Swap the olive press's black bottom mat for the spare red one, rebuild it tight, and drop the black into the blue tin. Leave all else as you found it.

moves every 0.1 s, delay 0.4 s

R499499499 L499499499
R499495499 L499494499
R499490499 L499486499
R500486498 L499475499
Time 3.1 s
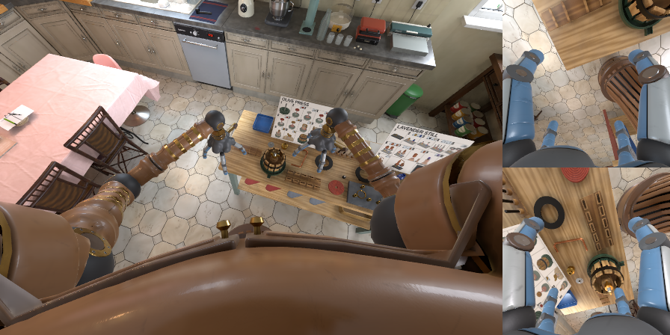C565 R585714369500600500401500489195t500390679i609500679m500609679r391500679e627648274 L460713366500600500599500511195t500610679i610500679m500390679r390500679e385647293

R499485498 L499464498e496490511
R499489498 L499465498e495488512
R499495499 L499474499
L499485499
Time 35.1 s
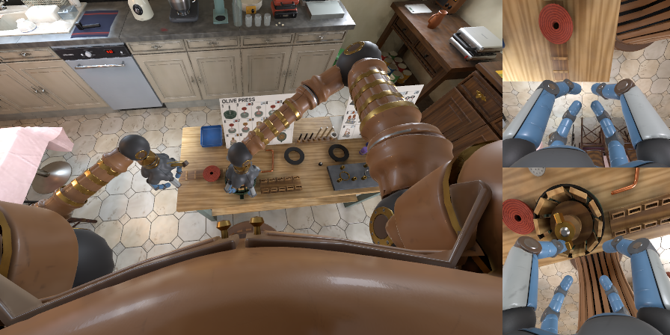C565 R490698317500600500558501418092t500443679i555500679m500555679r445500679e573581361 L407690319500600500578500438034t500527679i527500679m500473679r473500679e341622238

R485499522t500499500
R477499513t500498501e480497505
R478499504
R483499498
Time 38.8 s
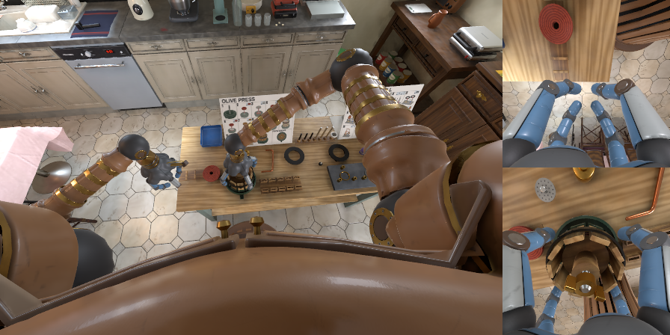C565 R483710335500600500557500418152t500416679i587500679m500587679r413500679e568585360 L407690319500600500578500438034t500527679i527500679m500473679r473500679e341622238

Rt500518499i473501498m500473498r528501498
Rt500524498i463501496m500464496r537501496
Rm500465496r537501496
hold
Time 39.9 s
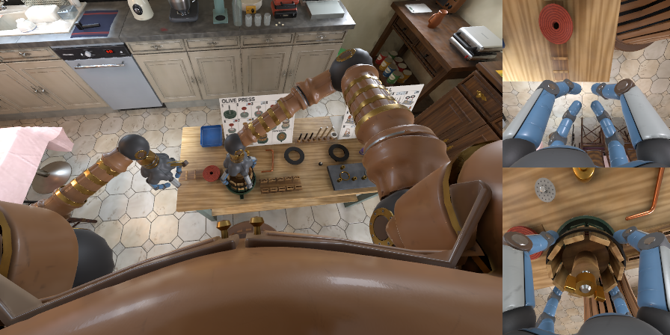C565 R483710335500600500557500418140t500420679i580499679m500580679r420499679e568585360 L407690319500600500578500438034t500527679i527500679m500473679r473500679e341622238

R501472499 L511495499
R502467499 L522491499
R512464500 L536490499
R523466501499501500500 L547490500e508505543
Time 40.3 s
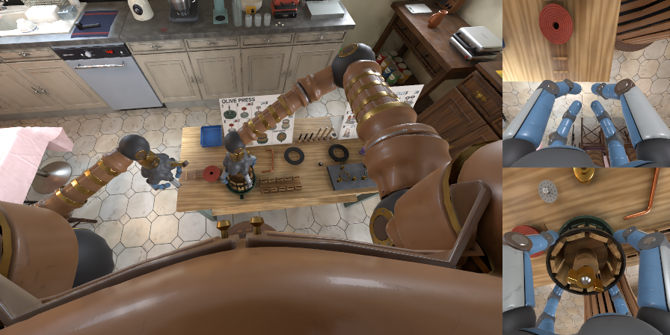C565 R483706335500600500557500418140t500420679i580499679m500580679r420499679e568582361 L407690319500600500578500438034t500527679i527500679m500473679r473500679e341622238

R538475501499503500500e536474495 L553492500e508500554
R549484502500503500500e545478490 L554495500500501500500e517509551
R554490502500503500500e550482486 L554497499e527520544
R555493501500503500500e550483483 L553498499e532522541
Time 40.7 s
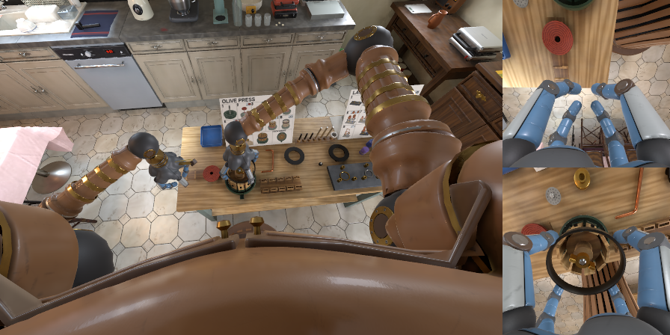C565 R486691335500600501557501418140t500420679i580499679m500580679r420499679e573573362 L419687319501600500578499438034t500527679i527500679m500473679r473500679e344626245

R555495501500503499500e549483480 L553500499e536523540
R555495501499503499500e548482477 L553501499e540523539
R555496502499503500500e547482473 L552503499e542521536
R555497502500503500500e545481471 L552506499e542516534
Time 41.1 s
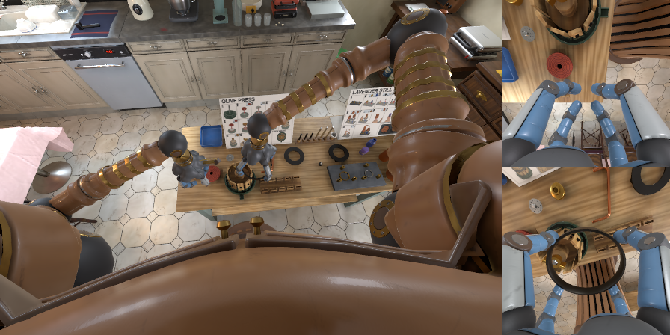C565 R507685336499600500553501415140t500420679i580499679m500580679r420499679e592563357 L442685319500600500578500437034t500527679i527500679m500473679r473500679e351630266

R555498502500503499500i464503496m499466496r536502496e541481469 L551510499e535500543
R555498501500503499500e538480468 L547513499e527484550
R554498502500503499500e535479466 L534515500e519480541
R553498502500503499500e532479465 L521514500e510483527
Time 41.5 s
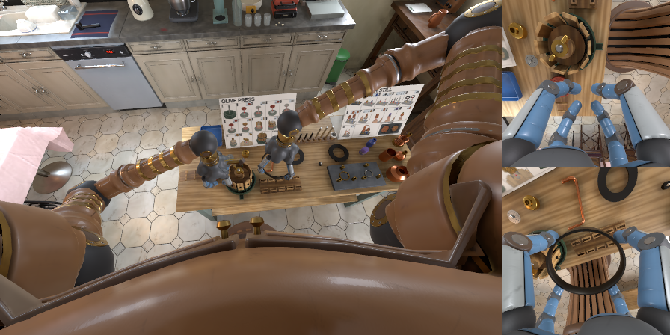C565 R531683338499600500550500413140t500420679i580499679m501580679r420499679e614555346 L465686319500600499578500437034t500527679i527500679m500473679r473500679e368640284

R552498501500504499500e528480465 L508508499e504490512
R553498501500504499500e527482464
R553498501500503499500e534497455
R553499501500503500500e542512443
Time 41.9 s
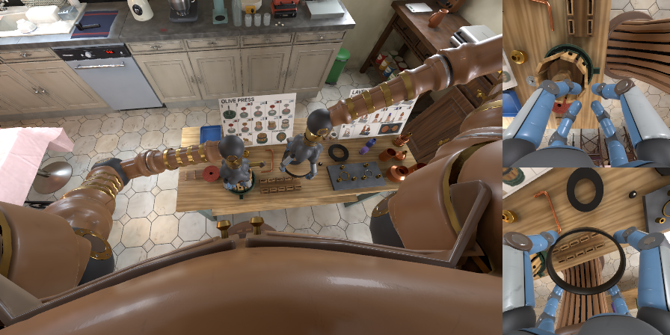C565 R555683339500600500546500411140t500420679i579499679m500580679r420499679e632546331 L482692319499600499578501437034t500527679i527500679m500473679r473500679e380637303

R554500501500503500500e539519440
R553500502501503499500e526510451
R542500502501503499500e513498470
R528498501
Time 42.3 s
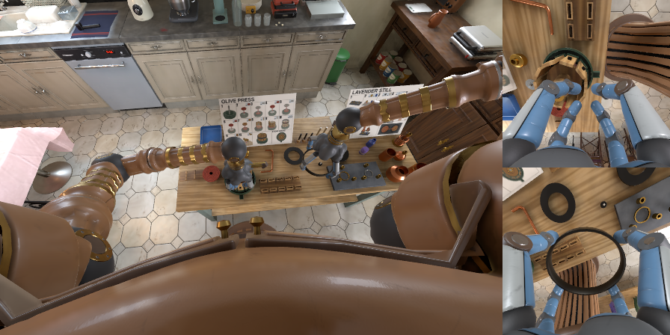C565 R579683340500600500541500409140t500420679i579499679m500580679r420499679e647541313 L484694320500600500578500437034t500527679i527500679m500473679r473500679e382634306

R513498500
hold
hold
hold
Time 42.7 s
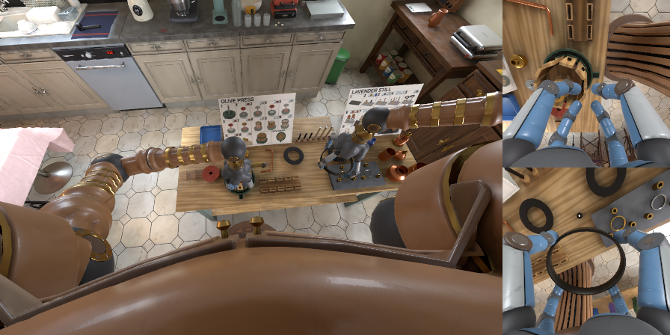C565 R599684342500600500538500407140t500420679i579499679m500580679r420499679e658544291 L483693320500600500578500437034t500527679i527500679m500473679r473500679e380634306

hold
hold
R498498499 L498500499
R497498499 L497500499
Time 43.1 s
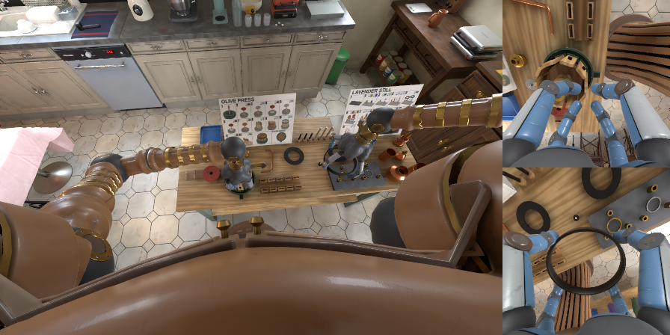C565 R602684341500600500537500407140t500420679i579499679m500580679r420499679e659543289 L484694320500600500578500437034t500527679i527500679m500473679r473500679e381634306

hold
Rr536503495
hold
hold
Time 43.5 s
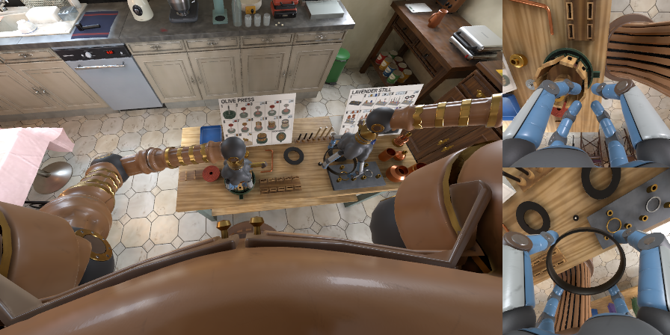C565 R602684342500600500537500407140t500420679i579499679m500580679r420499679e659543289 L483694320500600500578500437034t500527679i527500679m500473679r473500679e380634306

L499495498500503500500
L499491498500506500500
L499491499500511500500
L499492499500516500500
L499493499500518500500e499483515
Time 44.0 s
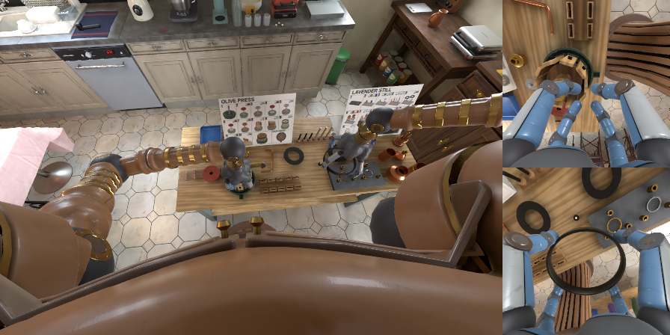C565 R602684341500600500537500407140t500420679i579499679m500580679r420499679e659543289 L483694320500600500578500437034t500527679i527500679m500473679r473500679e380634305

L500494499500518500500
L499495499500518500500
L499495499500518500500
L499496499500518500500
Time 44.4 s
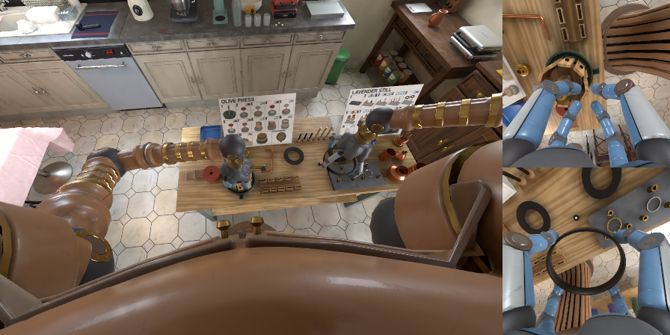C565 R602684341500600500537500407140t500420679i579499679m500580679r420499679e659543289 L483690320500600500564500423034t500527679i527500679m500473679r473500679e380630309

L499497499500518500500e499484511
L499500499500519500500
L499503499500519499500
L499504499500518499500
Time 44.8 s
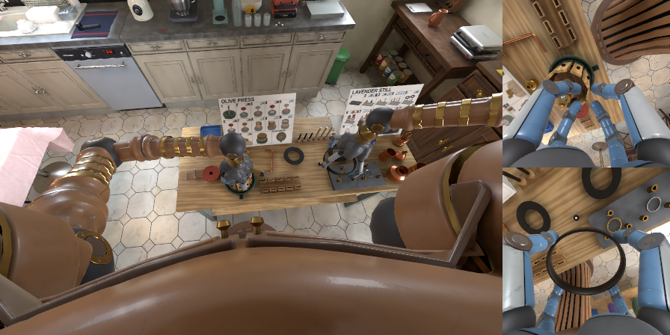C565 R602684341500600500537500407140t500420679i579499679m500580679r420499679e659543289 L483688320500600500540500408034t500527679i527500679m500473679r473500679e379623314

L499504499500518500500
L499504499500518500500e502487509
L499504498500518500500e501486509
L499504499500518500500
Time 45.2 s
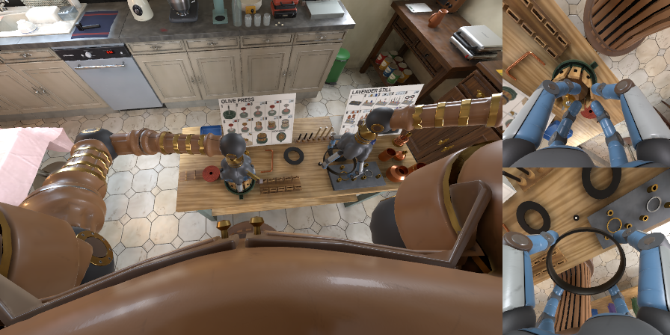C565 R602684341500600500537500407140t500420679i579499679m500580679r420499679e659543289 L483688320500600500512500401034t500527679i527500679m500473679r473500679e379617318

L499504499500518500500
L499504499500518500500
L498504498500518500500
L499504498500518499500
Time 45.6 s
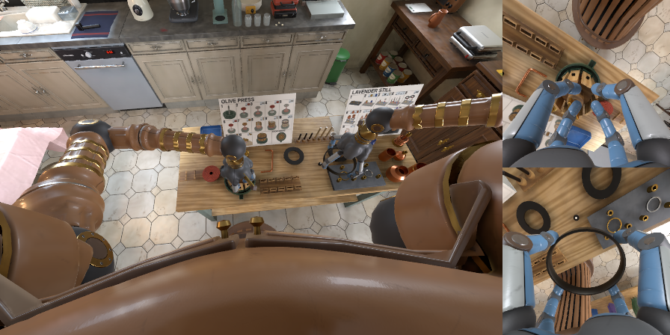C565 R602684341500600500537500407140t500420679i579499679m500580679r420499679e659543289 L483691320500600500483500401034t500527679i527500679m500473679r473500679e379612322

L499505499500518500500e503488508
L499510499500516500500e505491507
L499517499500513500500e504498504
L499526499500507500500e504508499
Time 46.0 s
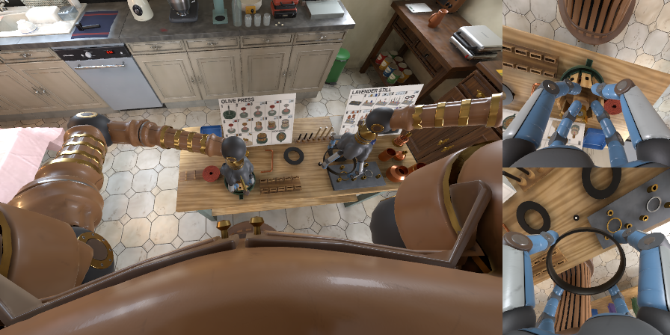C565 R602684341500600500537500407140t500420679i579499679m500580679r420499679e659543289 L483693320500600500456500410034t500527679i527500679m500473679r473500679e380608325

L499532499e504514496
Ri465504495r536504495 L499526499500500499500
L499517498
L499507498500500500500
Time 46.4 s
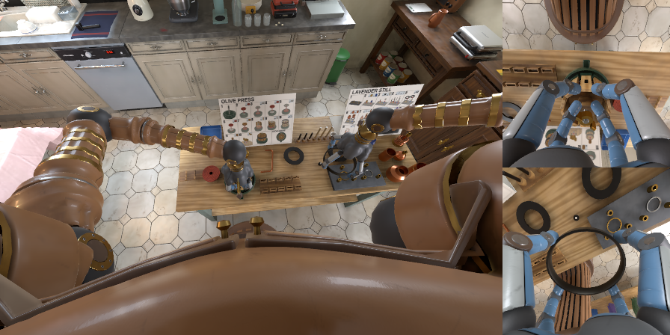C565 R602684341500600500537500407140t500420679i579499679m500580679r420499679e659543289 L483699320499600500437500422034t500527679i527500679m500473679r473500679e382604327

L499502499
hold
hold
Lt500497500i497500500m500503500r503500500
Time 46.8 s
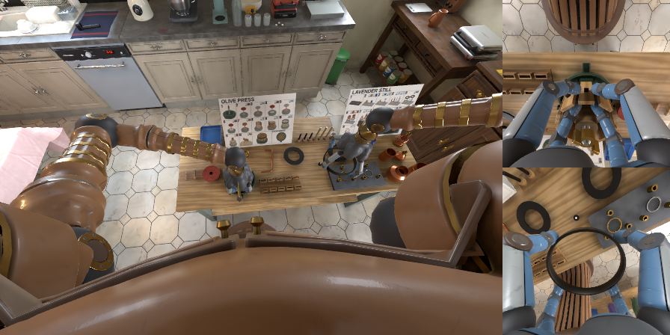C565 R602684341500600500537500407140t500420679i579500679m500580679r420499679e659543289 L483709320500600500437500422034t500527679i527500679m500473679r473500679e383610325

Lt500495500i495500500m500505500r505500500
Lt500495500i495500500m500505500r505500500
Lt500495500i495500500m500505500r505500500
Lt500495500i495500500m500505500r505500500
Lt500495500i494500500m500506500r505500500
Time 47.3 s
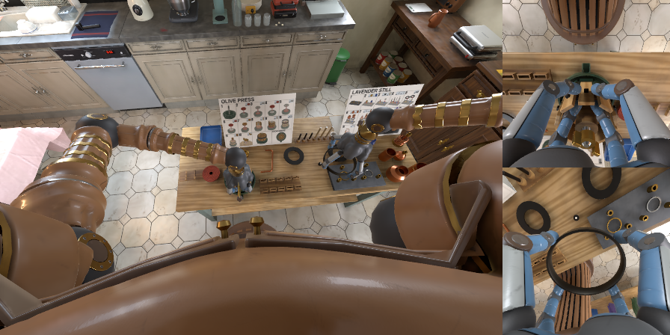C565 R602684341500600500537500407140t500420679i579500679m500580679r420499679e659543289 L483709320500600500437500422031t500525679i526500679m500474679r474500679e383610325

Lt500495500i494500500m500506500r506500500
Lt500495500i494500500m500506500r506500500
Lt500495497i491500495m500509495r509500495
Lt500485490i476499484m501524484r524501484
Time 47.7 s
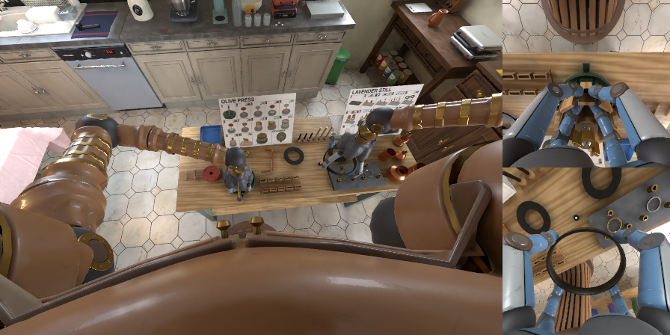C565 R602684341500600500537500407140t500420679i579500679m500580679r420499679e659543289 L483709320500600500437500422019t500519679i520500679m500480679r480500679e383610325

Lt500475482i465498472m502536471r536502471
Lt500473480i464496471m503537470r537504470
Lt500475482i467495474m504536471r535505472
Li468494475
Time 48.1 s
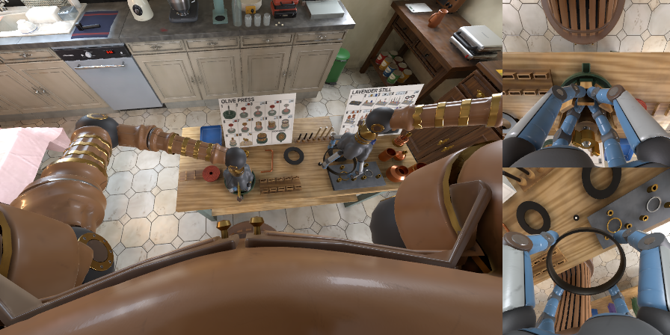C565 R602684341500600500537500407140t500420679i579500679m500580679r420499679e659543289 L483709320500600500437500422011t500515679i514502679m498485679r485498679e383610325

Lr535506472
Li468493475r535507472
hold
L499498499
L499494499i469492475m505535471r535508472
L499489499
L500480498
L500469498t499475482i469491476m506535472r535509472
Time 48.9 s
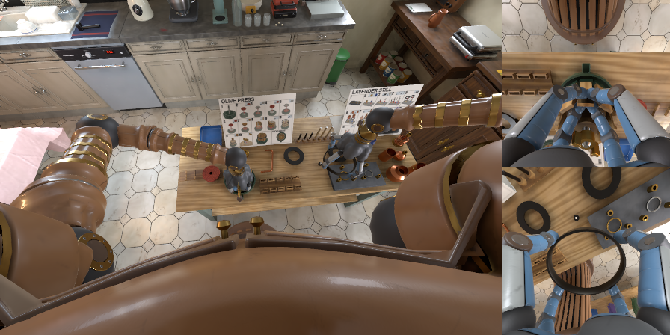C565 R602684341500600500537500407140t500420679i579500679m500580679r420499679e659543289 L483710320500600500437500422007t500513677i511503676m498487677r487497677e383610325

L499459499e497478508
L499454499t499475482i469490476r535511472e497475509
L499451499e498474509
L501452499t499475482i469489476e501474510
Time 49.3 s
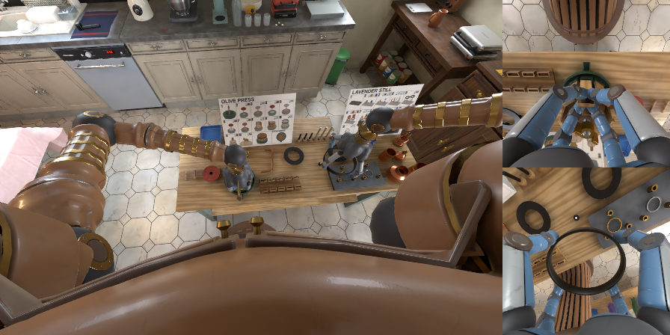C565 R602684341500600500537500407140t500420679i579500679m500580679r420499679e659543289 L483703320500600500437500422006t500513677i511503676m498487677r487497677e383608326

L512464501497500501500e514484513
L523481505494500503500t499475482i469488476m506535472r535512472e529495517
L532504508492499504500e541507518
L539522509491498504500t499475482i469487476m507535472r535513472e547516516
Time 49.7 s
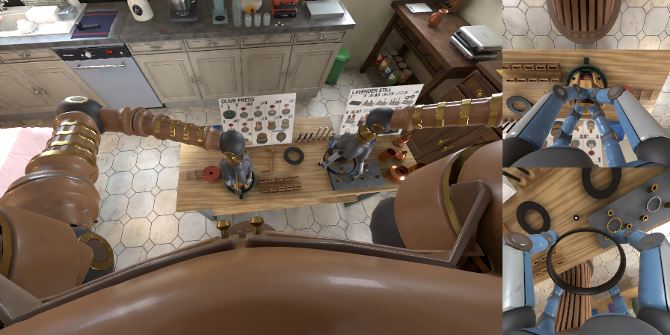C565 R602684341500600500537500407140t500420679i579500679m500580679r420499679e659543289 L483682320500600500437500422006t500513677i511503676m498487677r487497677e381598329

L539531508491499504500
L536534508491499503500t499475482i469486476r535514472
L533537507491499503500
L530539506492499503500t499475481r535515471
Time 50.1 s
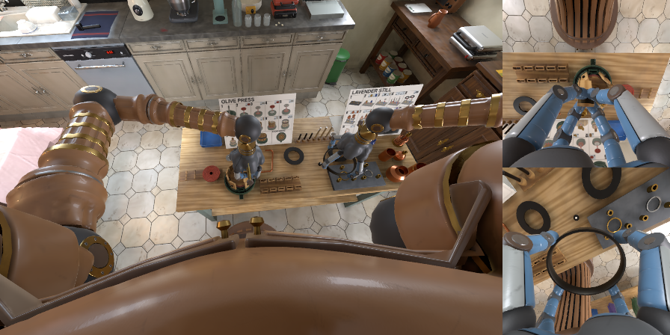C565 R602684341500600500537500407140t500420679i579500679m500580679r420499679e659543289 L494678323496599491438490422006t500513677i511503676m498487677r487497677e392595336

L525540505493499503500t499475481i469485476m508535471e540521498
R499498499500500501500 L518539504494499502500t499475481r535516471e533519496
L510530502497499501500t499475482i470484476e521515495
L503520500t499475482r535517471e510510496
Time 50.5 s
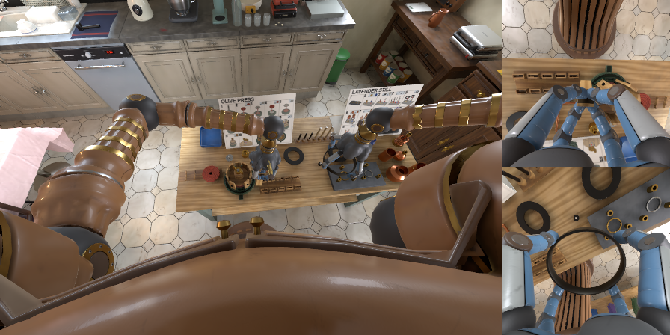C565 R601684341500600500537500407140t500420679i579500679m500580679r420499679e658543289 L510694326489596476440474424006t500513677i511503676m498487677r487497677e413605339

L499509500t498475482i470483476
L498502499500500499500t498475482
L499499499500500500500t498475482m509535471r535518471
Lt498475481i470482476
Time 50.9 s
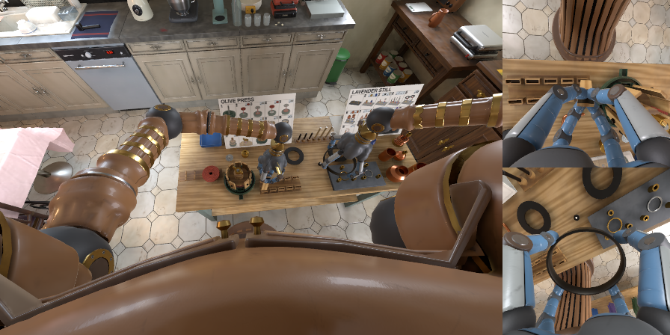C565 R601684341499600500537500407140t500420679i579500679m500580679r420499679e658543289 L517709327486593467443465426006t500513677i511503676m498487677r487497677e427614338

Lt498475481
L500502498t498475481r535519470
L500504496t498475481i470481476
L500504496t498475482m510535471r535520470
